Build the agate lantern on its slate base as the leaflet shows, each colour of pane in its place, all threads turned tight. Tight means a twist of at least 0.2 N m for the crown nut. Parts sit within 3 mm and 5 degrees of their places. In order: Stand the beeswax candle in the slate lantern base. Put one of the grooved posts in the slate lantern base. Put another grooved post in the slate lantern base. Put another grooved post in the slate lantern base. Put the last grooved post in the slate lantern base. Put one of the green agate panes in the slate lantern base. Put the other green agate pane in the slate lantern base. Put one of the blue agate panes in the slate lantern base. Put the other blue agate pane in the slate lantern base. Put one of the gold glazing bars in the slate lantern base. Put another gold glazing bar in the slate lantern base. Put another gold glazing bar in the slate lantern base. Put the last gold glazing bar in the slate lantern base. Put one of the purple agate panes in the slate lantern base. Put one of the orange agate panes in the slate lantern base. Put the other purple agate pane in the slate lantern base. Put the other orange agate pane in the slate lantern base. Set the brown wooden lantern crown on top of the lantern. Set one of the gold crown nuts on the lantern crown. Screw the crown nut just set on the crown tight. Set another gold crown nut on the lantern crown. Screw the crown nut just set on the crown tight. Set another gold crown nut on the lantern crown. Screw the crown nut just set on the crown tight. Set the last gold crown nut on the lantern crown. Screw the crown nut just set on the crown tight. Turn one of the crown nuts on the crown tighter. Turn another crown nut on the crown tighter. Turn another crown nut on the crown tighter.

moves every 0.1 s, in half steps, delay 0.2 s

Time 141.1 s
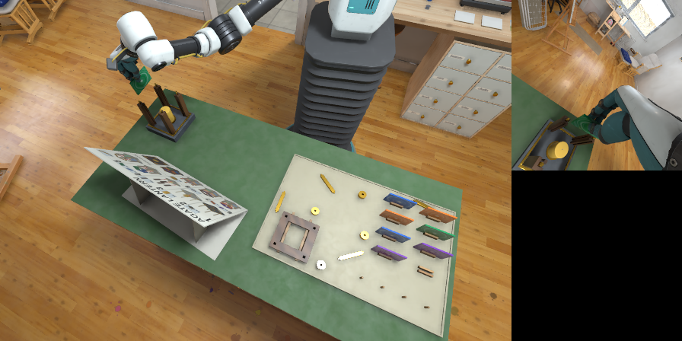C562 R393644415498599511410493544000t515538624i523553626m506553626r490543556l478542551e468632450

R503536503
R504524501
R504512501t502514495i499494497
hold
hold
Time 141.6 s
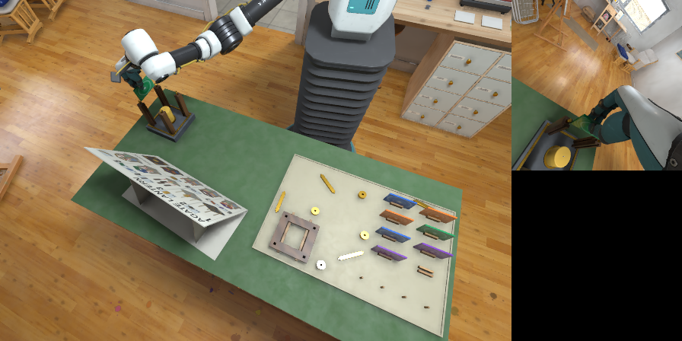C562 R391655417498599512412492546000t515538624i523553626m506553626r490543556l478542551e469635454

hold
hold
R504496501502500499500
R505500504504500499500
R505504504
R502504501
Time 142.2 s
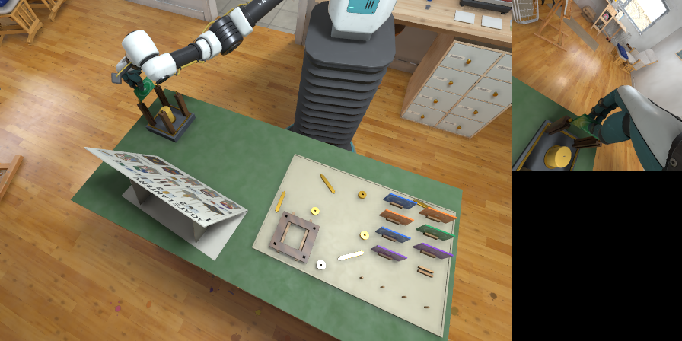C562 R391655417498599512412492546000t515538624i524553625m506554626r490543556l478542551e469636453

hold
R502498501498500501500
R505498506493500502500
R506500508493500504500
R506500508493500504500
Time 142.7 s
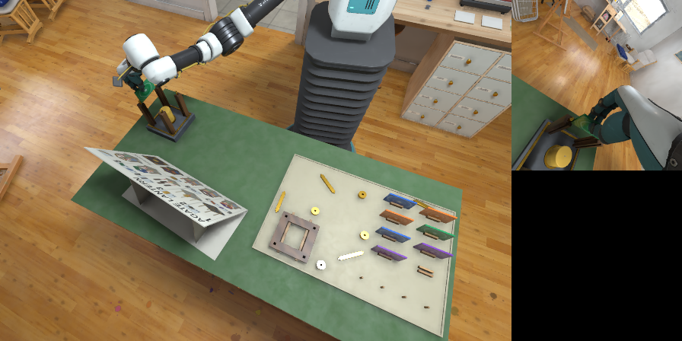C562 R391657417498599513412492546000t515538624i524553625m506553626r490543556l478542551e469636453

R505500506493500502500
hold
hold
R504494501
hold
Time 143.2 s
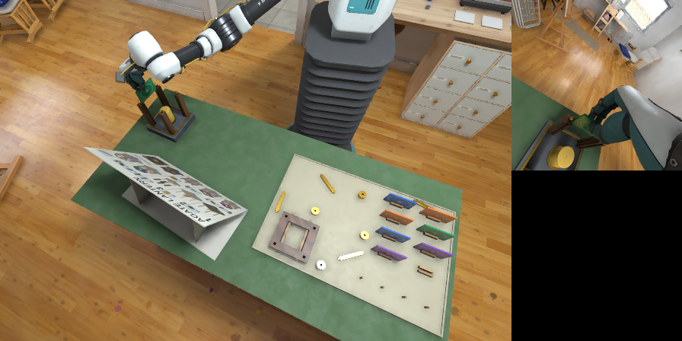C562 R391658418496600508412493547000t515538624i524553625m506553626r490543556l478542551e468637460

R503506503
R503524503
R502544501501498498500
R502560501499498496500
R502566501497500495500
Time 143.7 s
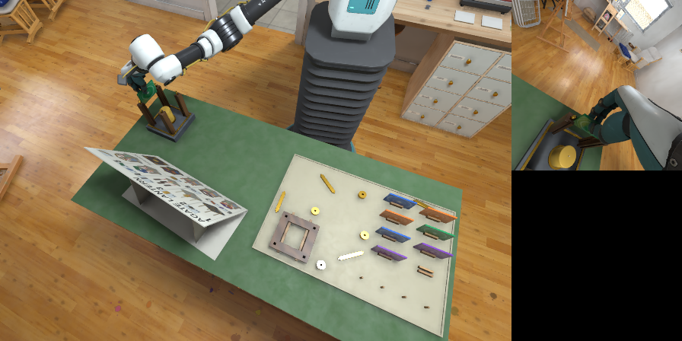C562 R391662418496600508412493547000t515538624i524553625m506553626r490543556l478542551e468638460

R501566502496500493500
R501564502495500490500
R501560502495500490500
R501544502495500494500
R503528503
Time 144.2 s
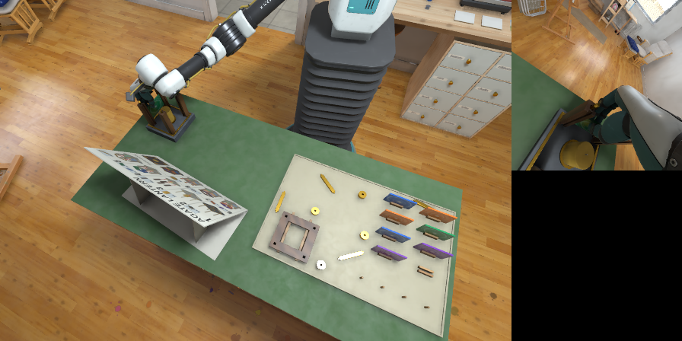C562 R391680418503600505411501546000t515538624i524553625m506553626r490543556l478542551e471642460

R504512501
hold
R504496501
Ri499494498m499492496
hold
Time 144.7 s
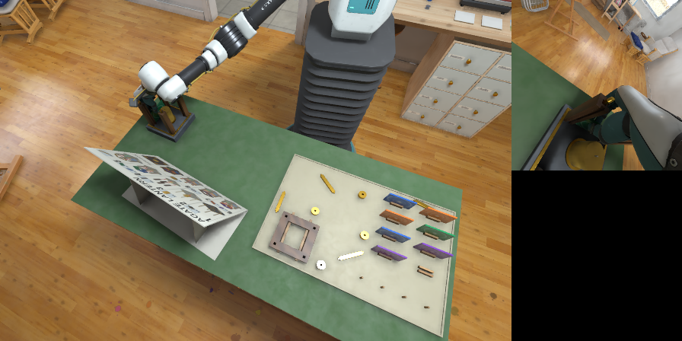C562 R391686418505600503411503546000t515538624i524553625m506553625r490543556l478542551e472643459

hold
hold
hold
R503496503
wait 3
Rt501507498i499497499m500496498
Rt499500500i500499500m500499500
Rt500498500i500502500m500502500
Rt500496500i500504500m500504500
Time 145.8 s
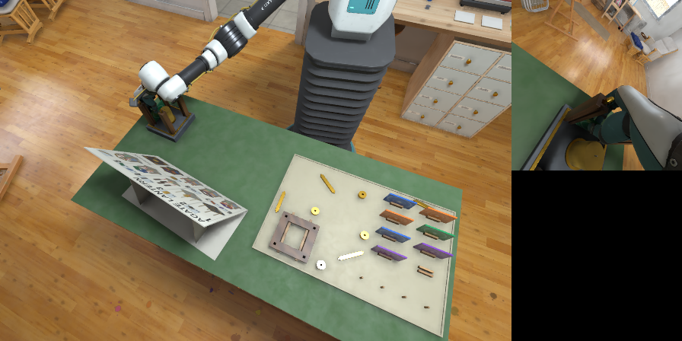C562 R391686418505600503411503546001t515538624i525553626m506553626r490543556l478542551e472643459

Rt500495500i501508500m500507500r500499502l500499501
Ri499507500m500506500r501496503l501497503
Rt500499500i499504500r500499505l501498505
Rm500501500r500499504
R504484501r500500507l500500503
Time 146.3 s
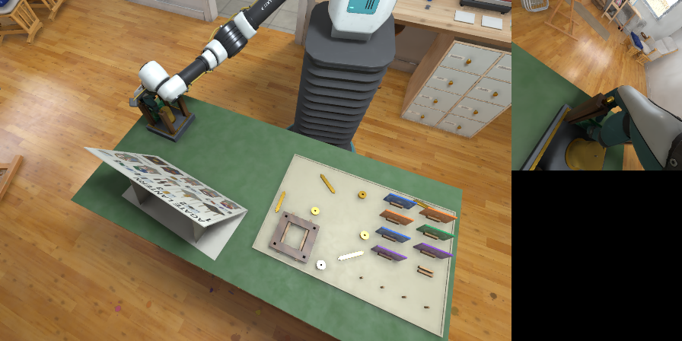C562 R391686418505600503411503546014t515532625i525561626m506560626r490541558l478540553e472643459

R504460501i500499500r500499505l500500503
R501432502l500500503
R501408502r500500502
R504398501l500500502
R504394501
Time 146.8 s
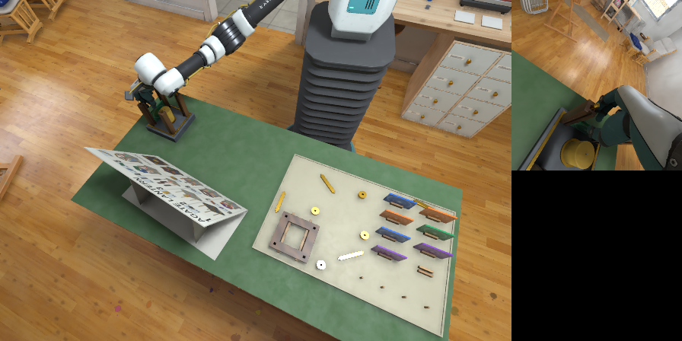C562 R391677418505600503411503546013t515533624i524560626m506561626r490540565l478539558e470641460

R504410501
R501430502
R503458503
R503480503
hold
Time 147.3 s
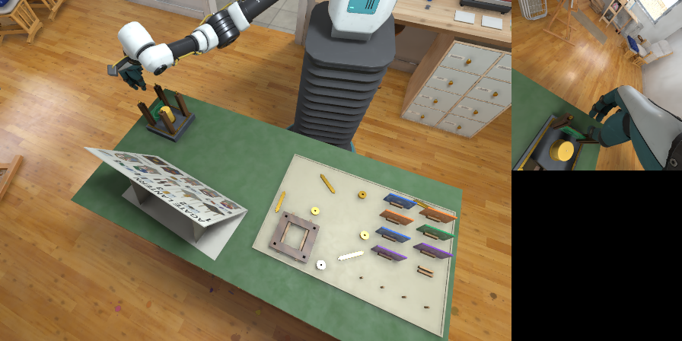C562 R391655418505600503411503546013t515533624i524560626m506561626r490540566l478539560e466634459

R502496501
hold
R504496501
B500500502
B500502509
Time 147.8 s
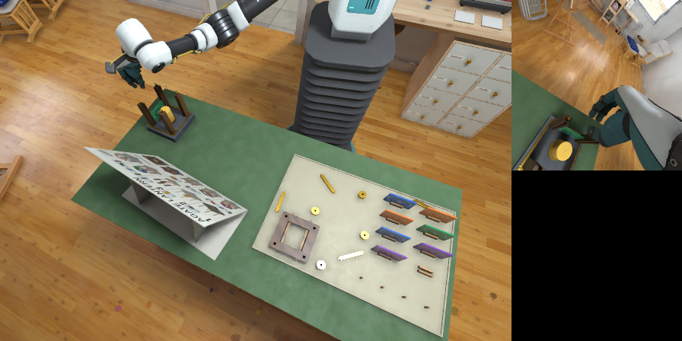C562 R391654418505600503411503546013t515533624i524560626m506561626r490540566l478539560e466633458

B501503518
B501505527
B502507536
B502508545
B502509553
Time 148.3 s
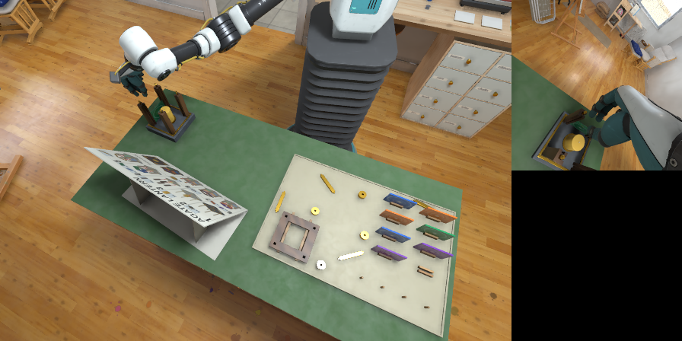C562 R396654405505600504409503540013t515533624i524560626m506561626r490540566l478539560e468633452

B502511561
B502512567
B502513572
B503514575
B503515579
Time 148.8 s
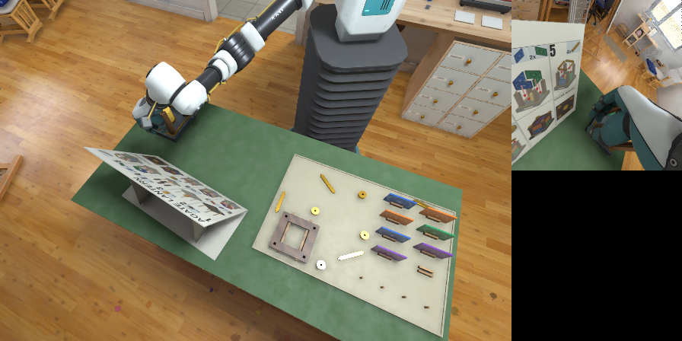C562 R421654364504600505402503519013t515533624i524560626m506561626r490540566l478539560e479633427

B503515582
B503514581
B503514581
B502515579
B502515578
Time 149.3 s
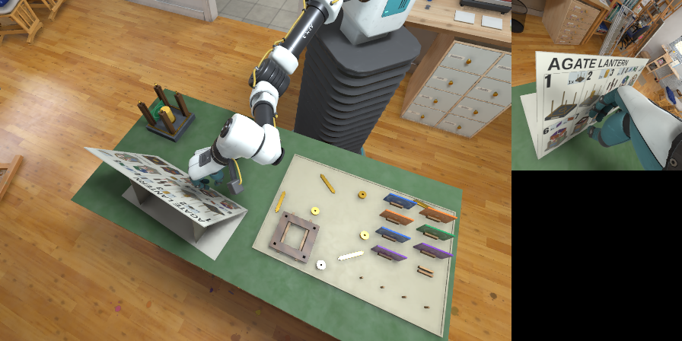C562 R468654318502600506401503489013t515533624i524560626m506561626r490540566l478539560e505633396

B502513573
B503512567
B503511562
B502510556
B501509547
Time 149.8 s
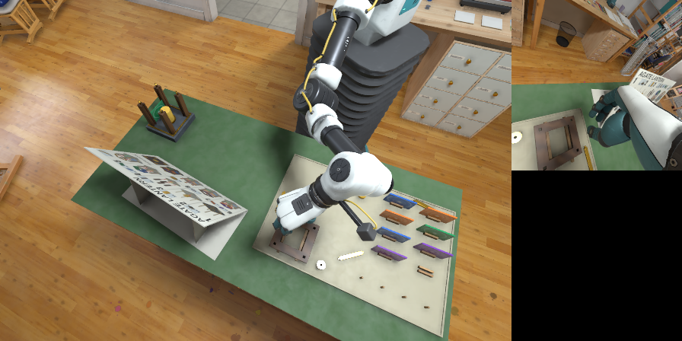C562 R522654290501600506407503463013t515533624i524560626m506561626r490540566l478539560e536633375

B501507540
B501505531
B501504521
B501502512
hold
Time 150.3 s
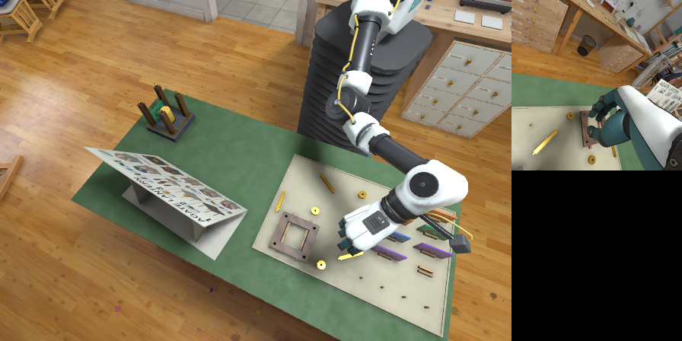C562 R554654281500600506414503449013t515533624i524560626m506561626r490540566l478539560e557633366

hold
hold
hold
hold
hold
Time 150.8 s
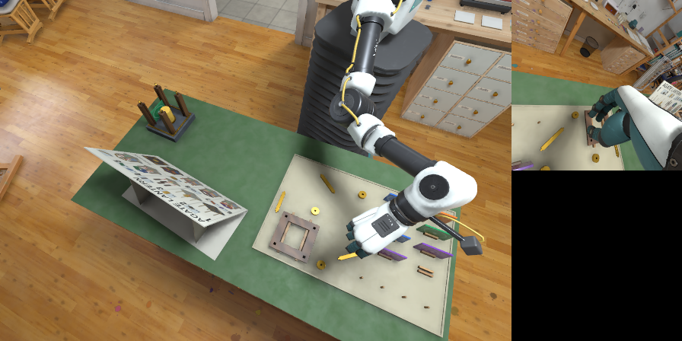C562 R557654280500600506415503448013t515533624i524560626m506561626r490540566l478539560e560633366

hold
R529502509500494500500t500499500i500501500m501501500
R560508516498486499500
R592514522498480499500
R609516525498476499500
R620518526496474499500
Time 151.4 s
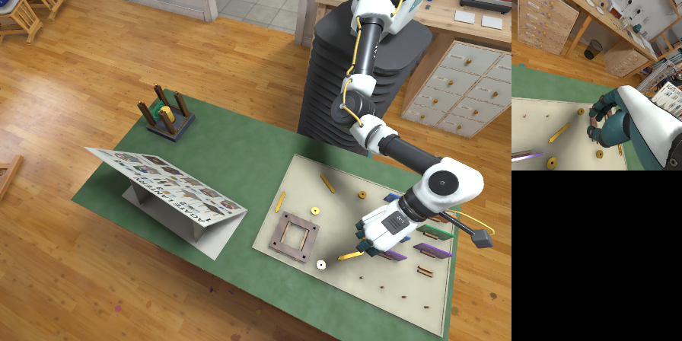C562 R565656282499600505419503442014t515532625i524561626m507562626r490540566l478539560e562635366

R621520527496472499500
R621522527498472499500
R620524526498474499500
R618528526496474499500
R618534526497474497500
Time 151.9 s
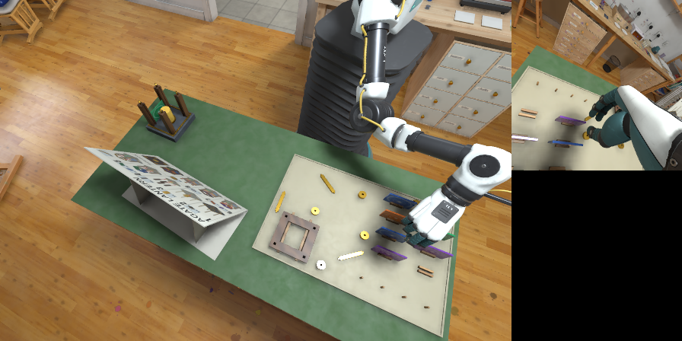C562 R597662289499600503435501424015t515532625i524561626m507562626r490540566l478539560e579647372

R614542525497474497500
R606550522499476498500
R584560520498482499500
R554560515498488499500
R527550508
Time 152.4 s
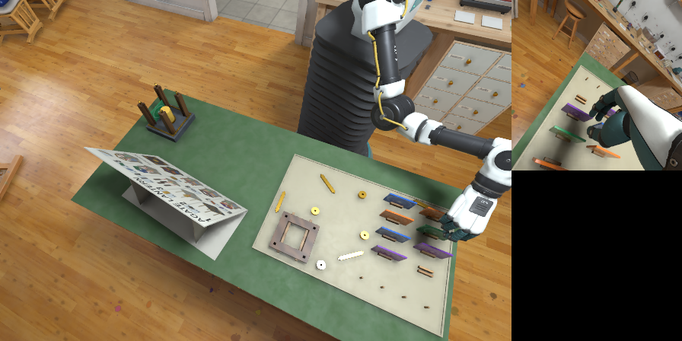C562 R627674295500600501454501411015t515532625i524561626m507562626r490540566l478539560e599654381

R507530504499498498500
R499514504
R499502504
hold
R501496502
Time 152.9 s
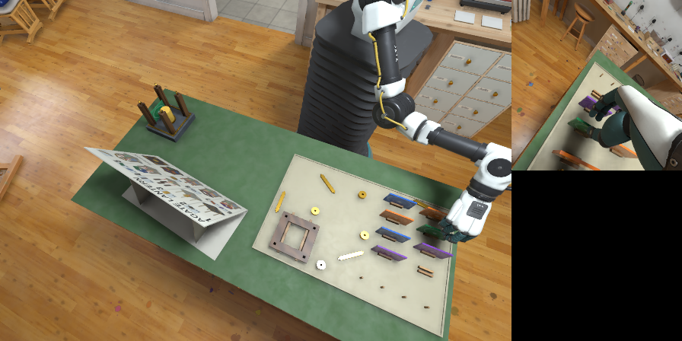C562 R632684296500600500458500409015t515532625i524561626m507562626r490540566l478539560e603658386

R499498502
R499512502
R499526502
R501532504
R501526502
R499514502
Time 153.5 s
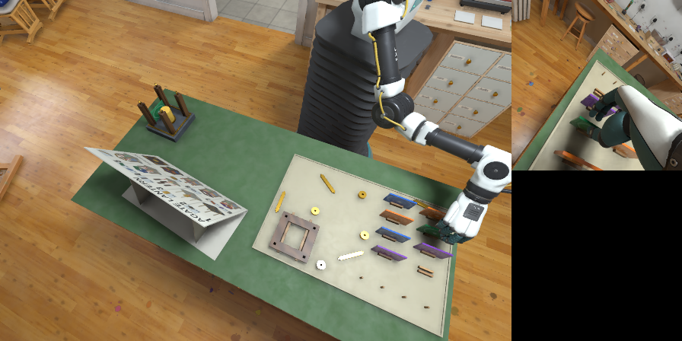C562 R632688296500600500458500409015t515532625i524561626m507562626r490540566l478539560e603658387

hold
hold
hold
Rt500506500i500494500m500494500
hold
Ri500494500m500494500
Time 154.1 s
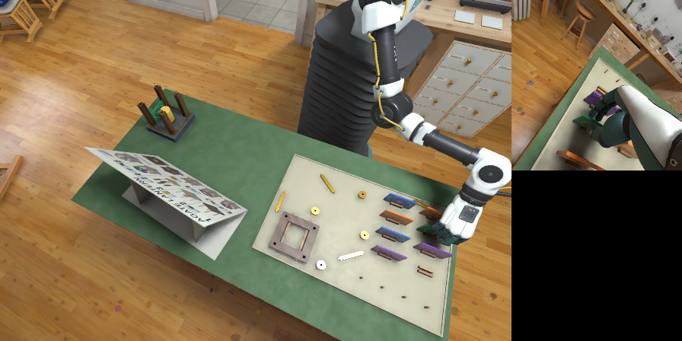C562 R632691296500600500458500409015t515532625i524561626m507562626r490540566l478539560e602659387

Rt500505500i500493500m499494500
Rt500505500m500494500
Rt500504499i499497499m500498499
Rt501510496i498497497m500497497r500500498l501500498
Rt502515494i498495497m499496496r500500497
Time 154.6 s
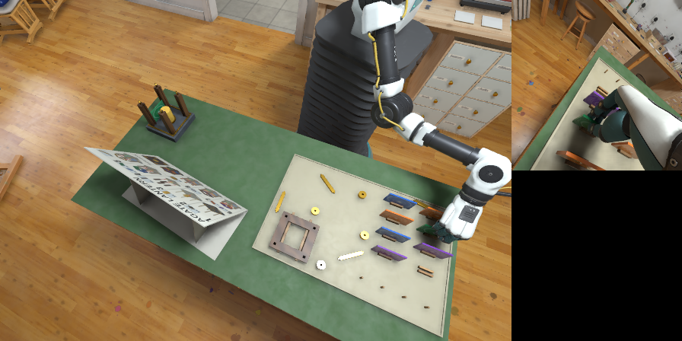C562 R632691296500600500458500409002t515537626i525553627m507554627r490540566l478539560e602659387

R501490504m499495497l501501497
R501474504t502514495i498492497m499492497r500500497
R501456502r500500497l501500498
R499440502r500500497l500500498
R499424502
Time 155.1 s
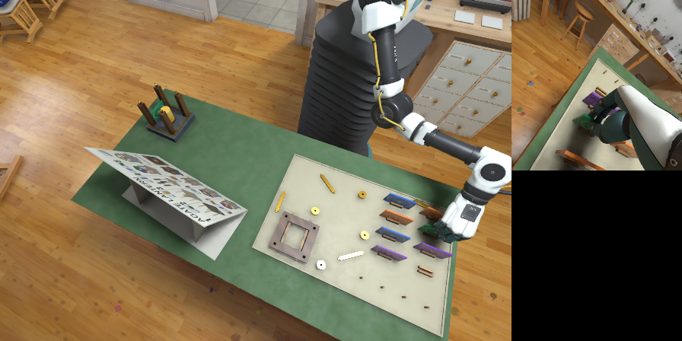C562 R632689296500600500458500409000t515539624i524554626m506554626r490540563l479540556e602659387

R499410502r500500497l500500498
R501414502
R501430502r500501497l500501498
R499456504
R499478504
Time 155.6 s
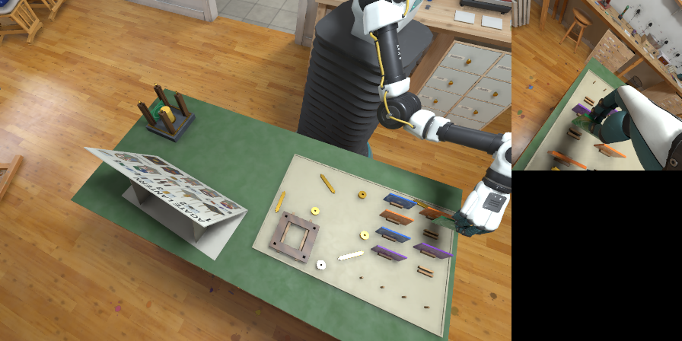C562 R632669296501600500458500409000t515539624i524554626m506554626r490540559l479540554e604654383

Rr499501499l500501498
hold
hold
Rr500501499 B500500498
B498498492
B496496482
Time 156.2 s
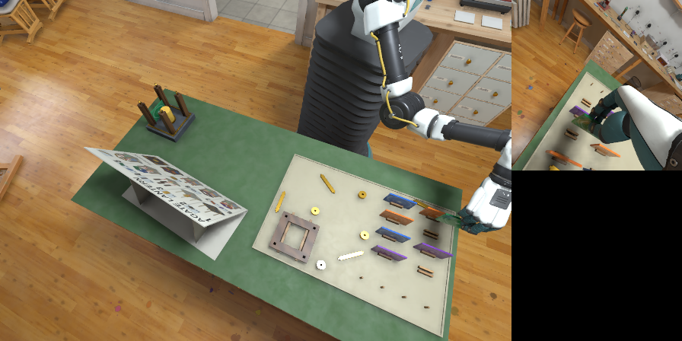C562 R632665296500600500458500409000t515539624i524554626m506554626r490542557l478542551e605652381

B495494472
B493493463
R499496502 B491491455
B490489447
B488488440
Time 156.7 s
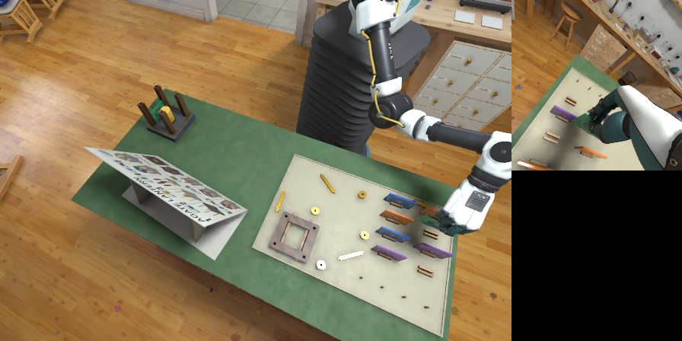C562 R615666295500600500451500413000t515539624i524554626m506554626r490542556l478542551e595652382

B487487433
B486486429
B485485424
B484484421
B484484419
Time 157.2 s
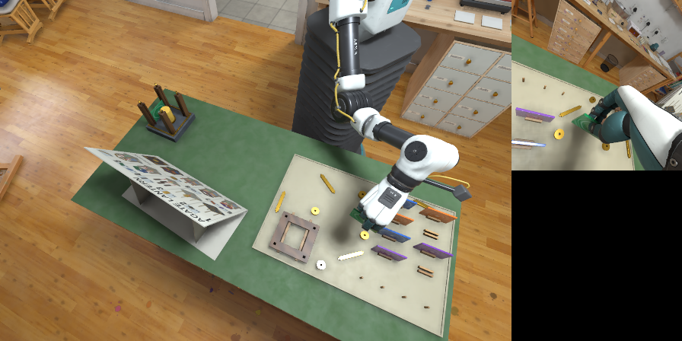C562 R564665298500600500432500427000t515539624i524554626m506554626r490542556l478542551e565652388

B484484419
B484484419
B484484420
B485485424
Rt501513496r500501499 B485486427
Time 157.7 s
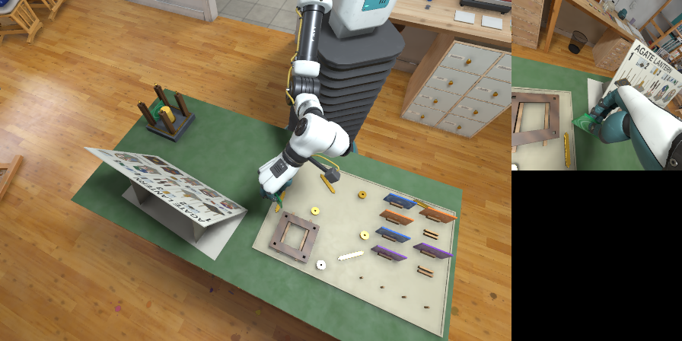C562 R501665321500600500413500451000t515539624i524554626m506554626r490542556l478542551e529652406

B487487433
B488488439
B489489446
B491491453
B493492461
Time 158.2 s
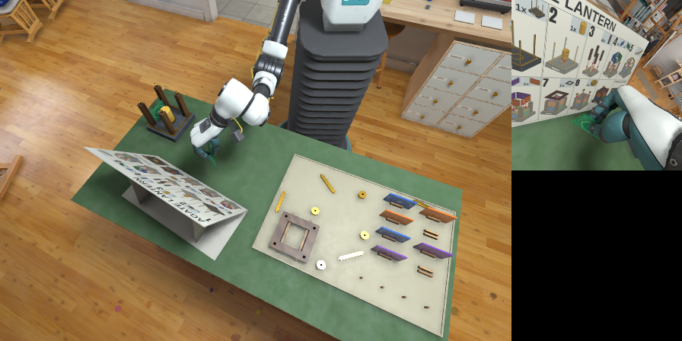C562 R454665355500600500403500475000t514538625i524553626m506554626r490543556l478542551e503652429

B494494470
B496496480
B498498489
hold
R502496501502502501500
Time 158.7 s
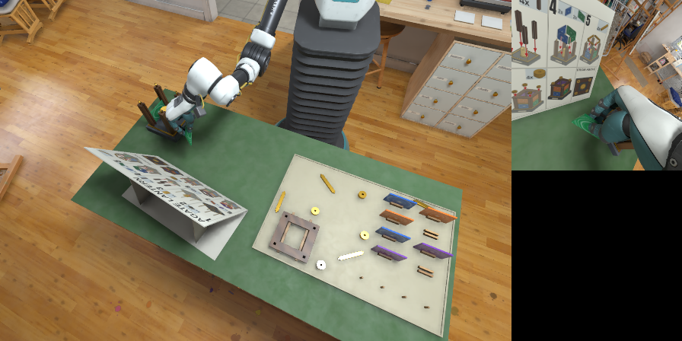C562 R434665377500600500401500489000t514538625i524553626m506554626r490543556l478542551e493652444

R502496501
hold
hold
R493464510502490501500
R482434517501478502500
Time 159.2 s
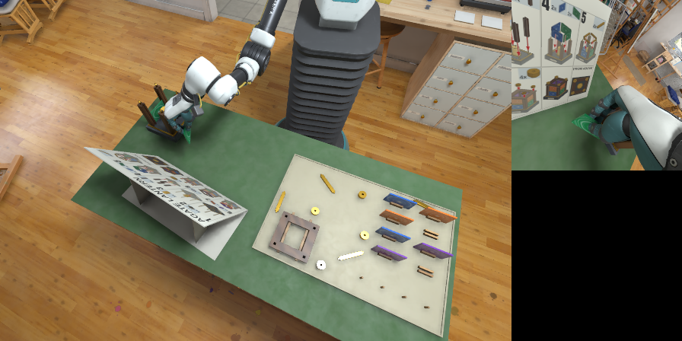C562 R434665378500600500400500490000t514538625i524553626m506554626r490543556l478542551e493652444

R461418530503462503500
R445422544505444504500
R434430553505436506500
R435446553504434507500
R438458552502434507500
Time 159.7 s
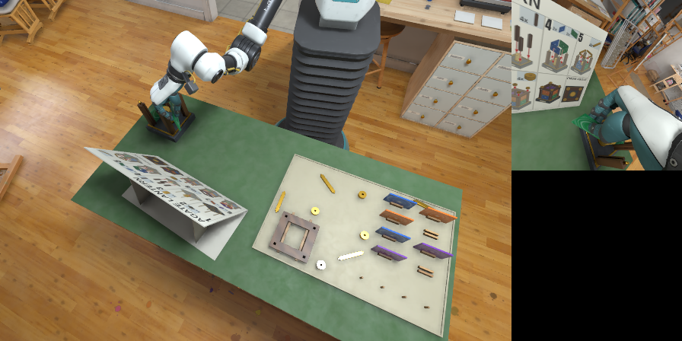C562 R426651383498600503407499464000t514538625i524553626m506554626r490543556l478542551e481648450

R439470550502434507500
R441496549500436506500
R447518544500442506500
R468538530499464504500
R488548511498486501500
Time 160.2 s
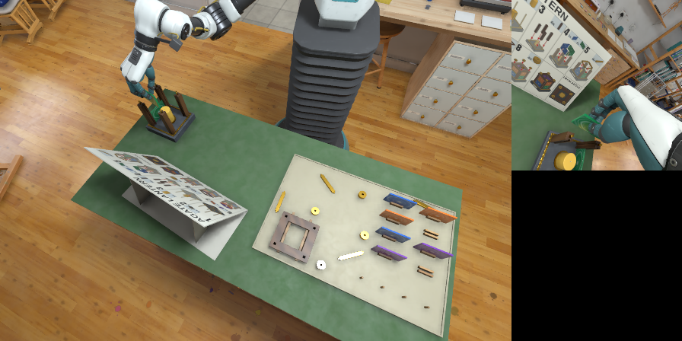C562 R408643396489599502444496417000t514538625i524553626m506554626r490543556l478542551e456635480

R499546502
R502532501
R502516501
R502504501
hold
